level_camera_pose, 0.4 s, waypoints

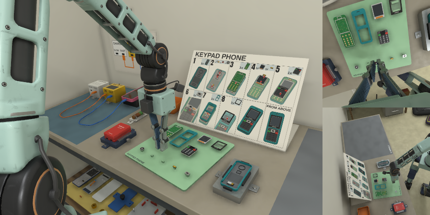R -40 426 630, 0 100 0, 72 0 -69, 8. Camera 493, -4 43 90, 100 9 0
R490606408500600500572500431008

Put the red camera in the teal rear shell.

R524604391500600500576500435006
